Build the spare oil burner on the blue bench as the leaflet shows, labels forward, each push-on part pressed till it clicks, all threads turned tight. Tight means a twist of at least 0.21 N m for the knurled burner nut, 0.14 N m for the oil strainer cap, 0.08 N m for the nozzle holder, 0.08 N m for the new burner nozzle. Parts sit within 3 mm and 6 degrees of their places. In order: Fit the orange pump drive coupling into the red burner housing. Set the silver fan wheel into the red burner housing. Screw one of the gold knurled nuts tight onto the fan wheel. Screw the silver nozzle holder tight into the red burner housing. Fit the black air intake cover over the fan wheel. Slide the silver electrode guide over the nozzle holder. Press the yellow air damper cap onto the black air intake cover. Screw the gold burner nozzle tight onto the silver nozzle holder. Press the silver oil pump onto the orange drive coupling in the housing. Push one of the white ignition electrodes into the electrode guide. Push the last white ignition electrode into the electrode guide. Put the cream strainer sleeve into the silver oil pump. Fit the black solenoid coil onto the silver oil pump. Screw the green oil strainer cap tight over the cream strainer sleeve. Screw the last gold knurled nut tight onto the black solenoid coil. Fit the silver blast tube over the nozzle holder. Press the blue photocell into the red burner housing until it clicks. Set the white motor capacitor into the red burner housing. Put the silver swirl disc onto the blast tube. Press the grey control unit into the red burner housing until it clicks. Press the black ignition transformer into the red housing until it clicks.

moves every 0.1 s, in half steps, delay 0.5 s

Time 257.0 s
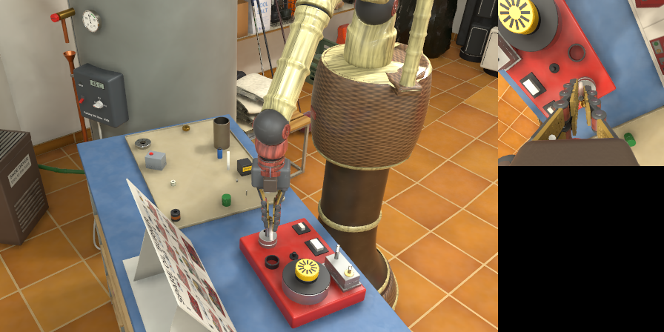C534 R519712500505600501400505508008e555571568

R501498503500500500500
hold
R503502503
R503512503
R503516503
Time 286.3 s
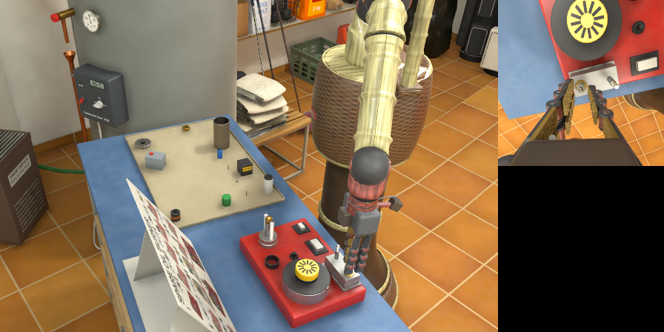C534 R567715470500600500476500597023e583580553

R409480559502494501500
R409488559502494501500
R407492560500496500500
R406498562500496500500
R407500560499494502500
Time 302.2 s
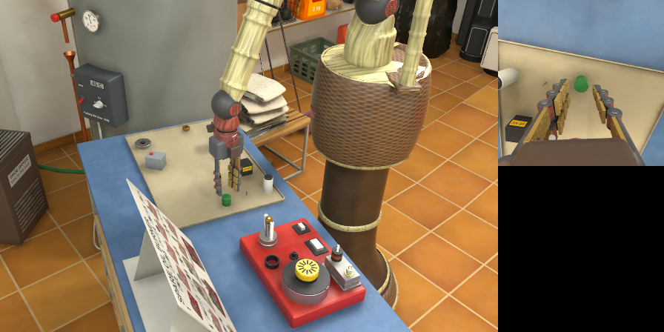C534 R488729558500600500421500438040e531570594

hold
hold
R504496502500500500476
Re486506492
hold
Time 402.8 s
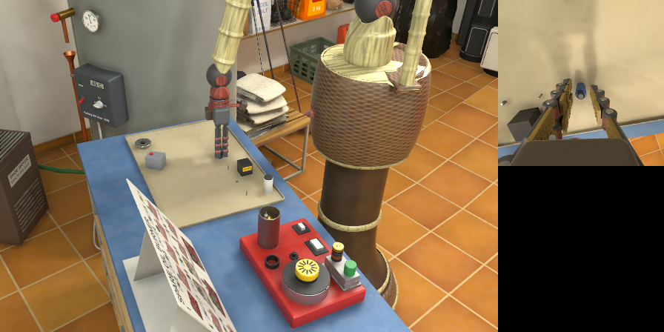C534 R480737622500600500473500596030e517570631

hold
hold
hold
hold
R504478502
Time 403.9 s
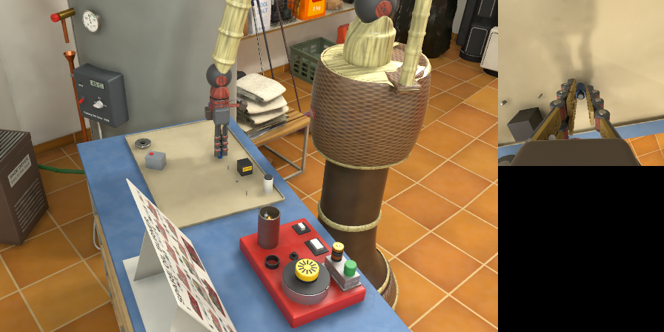C534 R480736622500600500473500596015e517569631

R541446409499478497500
R541448409498476499500
R539450408498476499500
R542452407499476497500
R542454407499476497500
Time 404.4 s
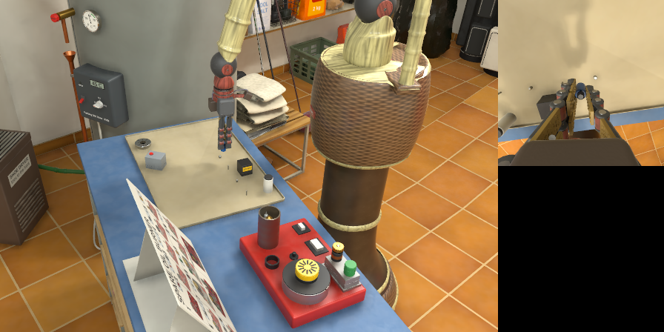C534 R484723612499600501468499595015e525558626

R543454405498476499500
R543454405498476499500
R543456405498476499500
R543460405498476499500
R542462403498478499500
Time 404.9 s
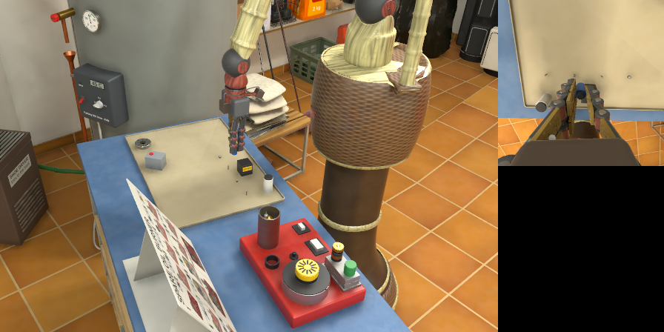C534 R494711588500600501449499586015e538549614

R542462403499478497500
R542464401499476497500
R544466401498476499500
R544470401498476499500
R544472401498476499500
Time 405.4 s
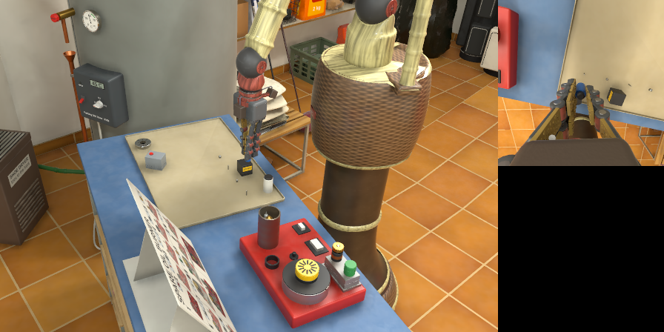C534 R505700564499600501432499573015e549544604

R544478401498476499500
R543480399498476499500
R544486401498476499500
R545492400498476499500
R546504402498478499500
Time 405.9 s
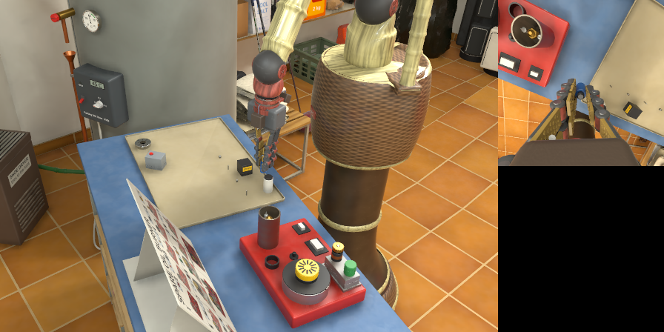C534 R516692538499600501419499558015e558544593

R543516403498478499500
R537538418498482499500
R529556436496486500500
R516578468496492500500
R507590490
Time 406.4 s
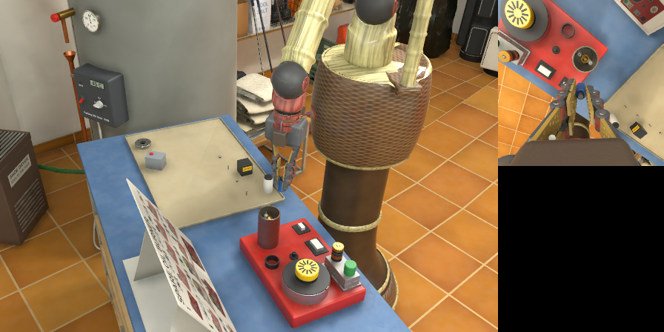C534 R527689512500600501408499539015e564549581

R502594505
R501586507
R500564504
R500542504
R501518503
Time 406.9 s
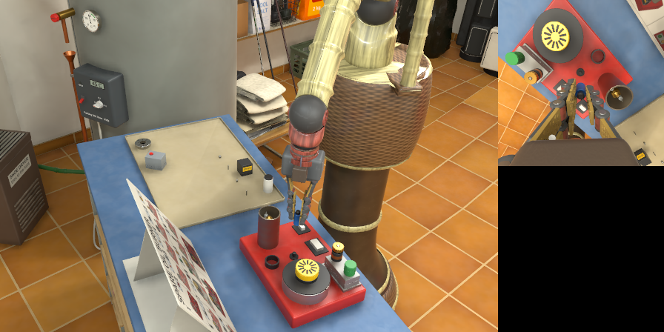C534 R535701492500600501403500526015e567564568

R502504505500500500500
hold
hold
R501504503
R501512503
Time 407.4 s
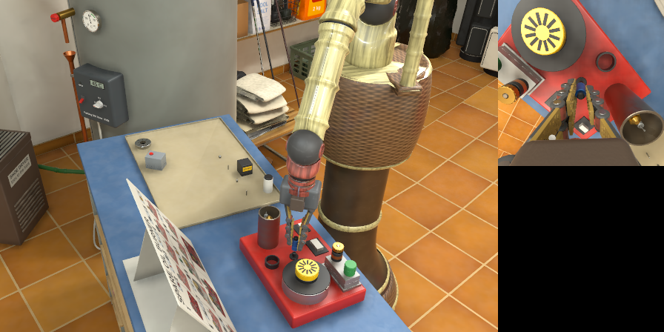C534 R535720492500600500403500525015e565576562

R501516503
R501514503
hold
hold
hold
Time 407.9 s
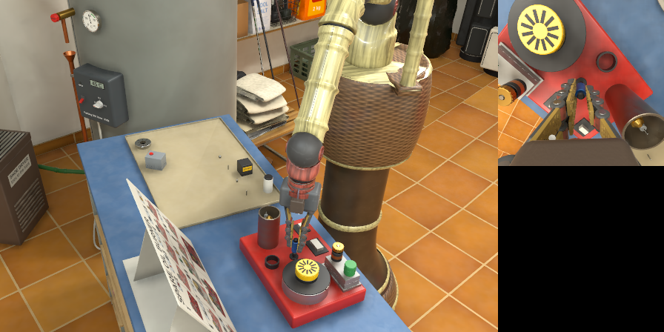C534 R535722492500600500403500525015e564578562

R501508503
R501514503
R503518503
R503520503
hold
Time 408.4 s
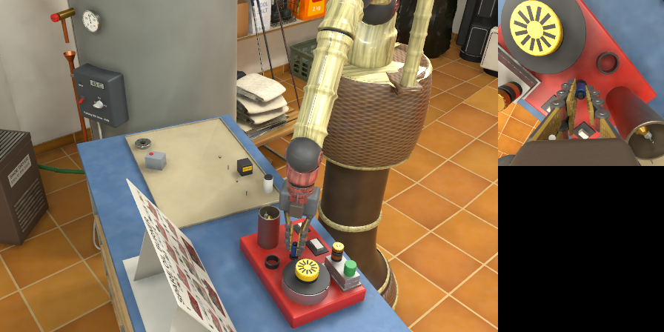C534 R535725492500600500403500525015e564580561

hold
hold
R503504503
R503494503
R503492503
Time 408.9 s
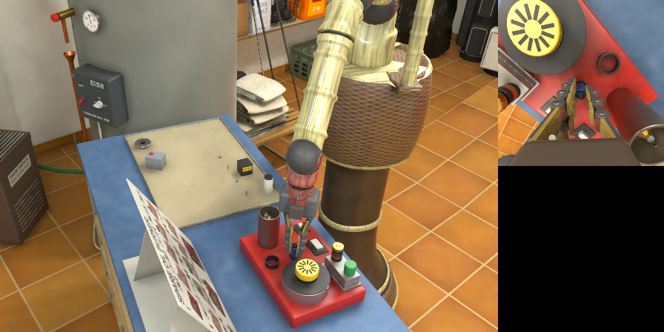C534 R535726492500600500403500525015e564582560

hold
hold
R503492503498500499510
hold
hold
hold
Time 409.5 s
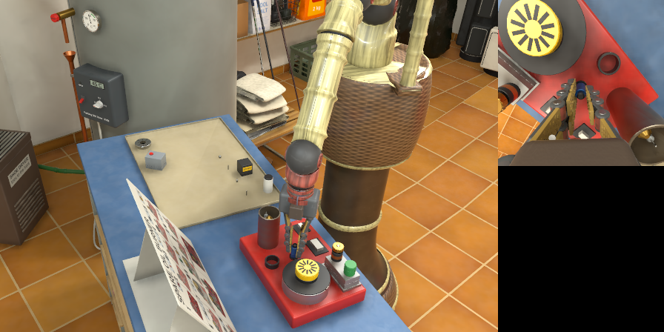C534 R535726492500600501403500525015e564581561

hold
hold
hold
hold
R501496503
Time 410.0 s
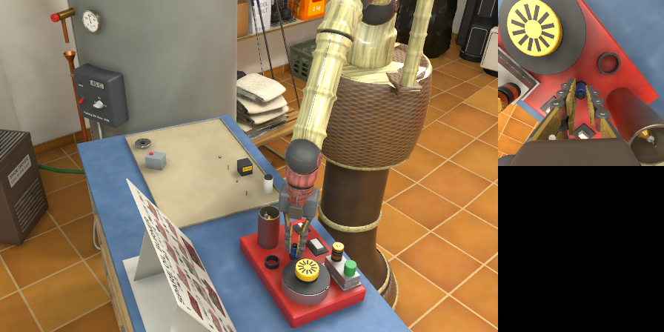C534 R535726492501600500403501526018e564580561

hold
hold
R501476503
R501454503
R502434501
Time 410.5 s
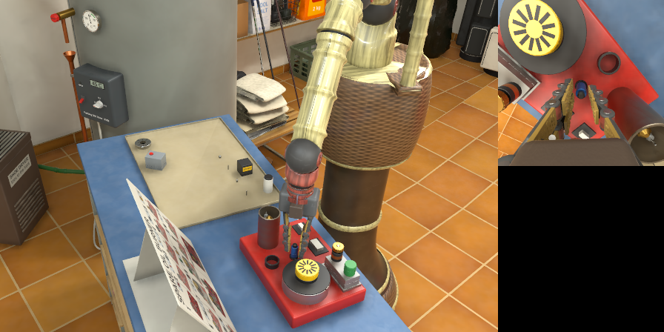C534 R535726492501600500403501525025e564580561

R503426503
R502410505
R499400513502502501517
R495406537
R491424568502504501500
R488452595500508500500
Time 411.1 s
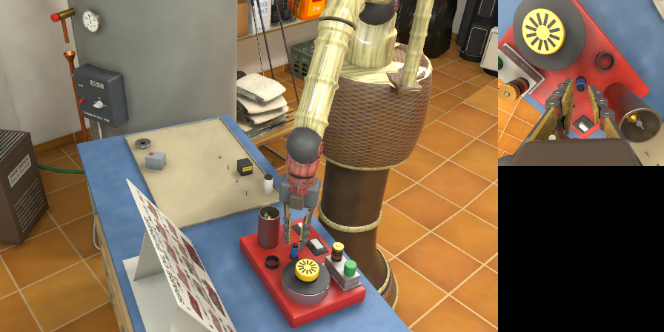C534 R535717492501600500403501525025e565575563

R482472608500508500500
R483496617503508499500
R482508614503508499500
R484520613503508499500
R484526613502508501500
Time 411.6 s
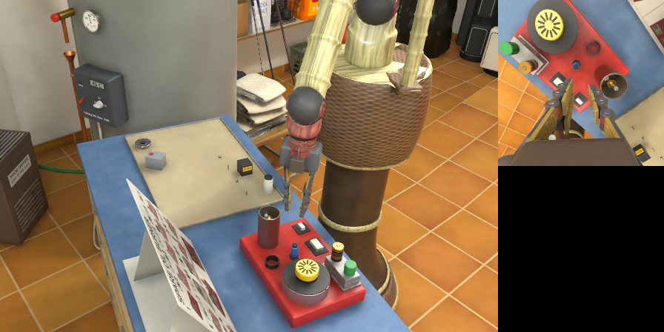C534 R534696501500600500404500527025e567558573

R484530613502508501500
R483534610500508500500
R484540608500508500500
R485544607502508501500
R486546605502508501500
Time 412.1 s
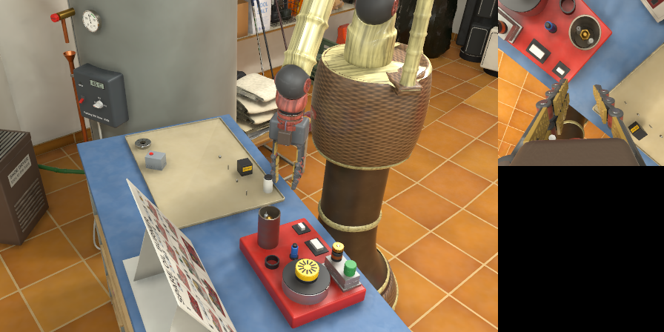C534 R529697530500600500406501534042e564547587

R485546602502506501500
R488550595502506501500
R490548580501506503500
R494544554
R497534527
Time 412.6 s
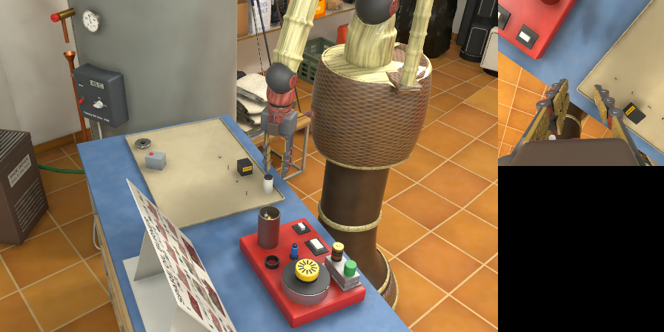C534 R524708557501600500409501541042e557546596

R500518511500500500500
R501504503
hold
hold
R501512503
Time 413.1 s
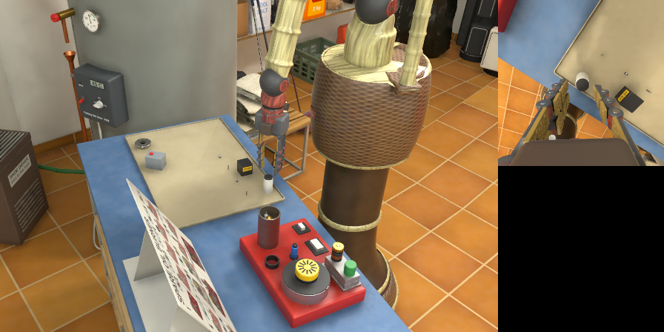C534 R521720576500600500411500545042e548552601

R501530503
R503542503
R503540503
R501530503
R503520503
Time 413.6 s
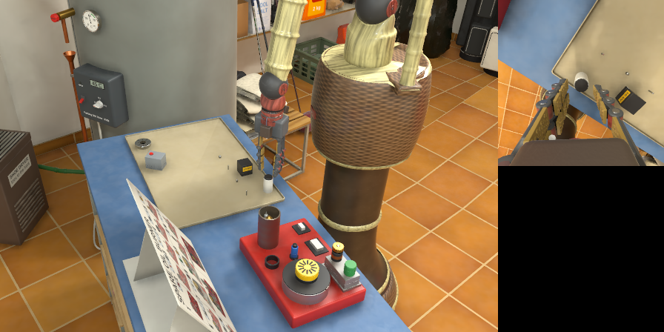C534 R521722577500600500411500545042e547554601

R501510503
hold
hold
R502496501500500500475
hold
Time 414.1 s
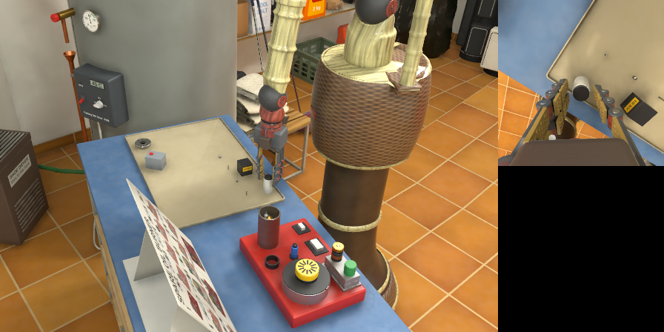C534 R521732577500600500411500545042e543562598

hold
hold
hold
hold
hold
hold
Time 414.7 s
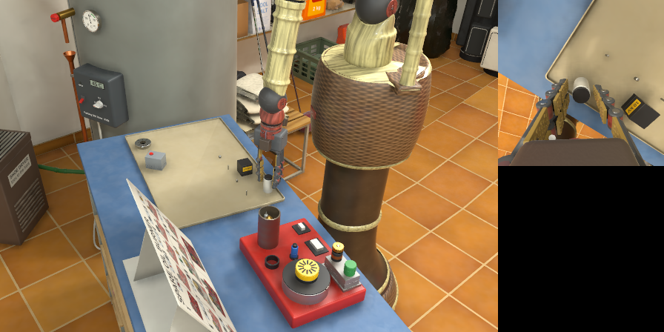C534 R521733577500600500411500545042e542563597

hold
hold
hold
hold
R502474494
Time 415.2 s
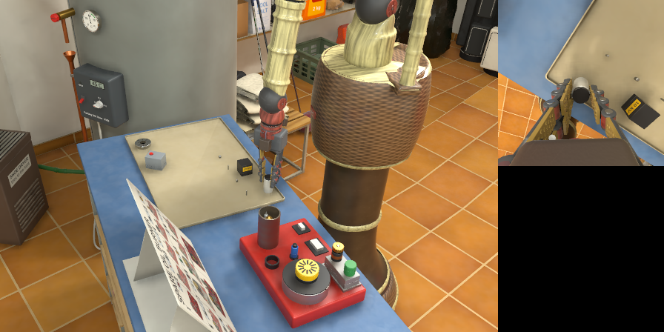C534 R521733577500600500411500545028e542563597

R503452484
R501432457
R502428434
R501426416
R500426409
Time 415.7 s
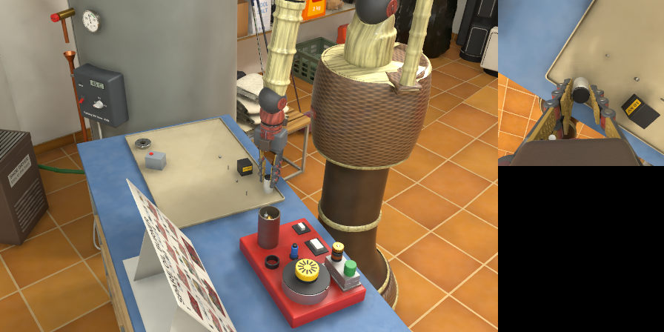C534 R521733577500600500411500545027e542563597

R501428407
R500430409
R500432409
R501434407
R502436403
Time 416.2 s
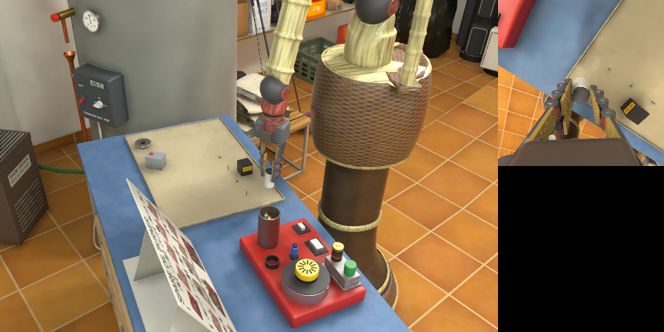C534 R521719564500600500411500545027e550553596

R502438403
R501442400
R500446398
R501454396
R500462393
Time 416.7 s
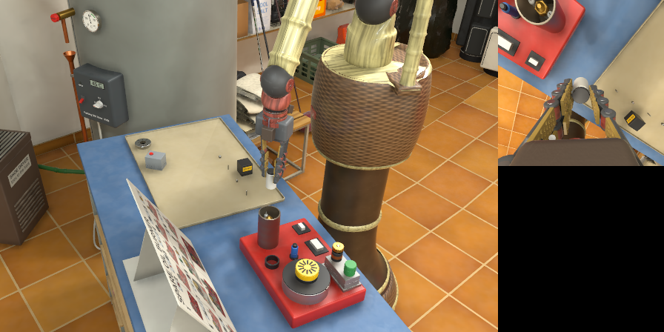C534 R521702540500600501411500545027e558548591

R501478392
R500496393
R503528408
R503554427
R502584460
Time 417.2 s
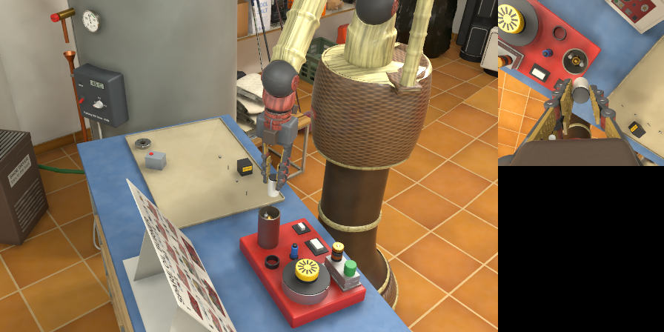C534 R521688513500600501411500545027e561550582

R500596485
R501600503
R501590507
R502568505
R502546505
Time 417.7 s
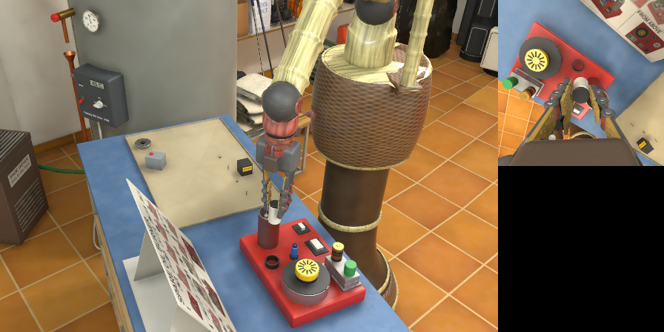C534 R521692487501600502411500545027e560566568

R503520503
R502504505
hold
hold
R501504503
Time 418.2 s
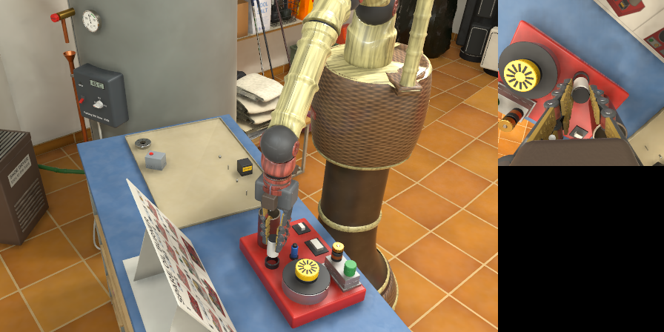C534 R521715485501600501411500545027e558582561

R501512503
R503516503
R503514503
R503512503
R503512503
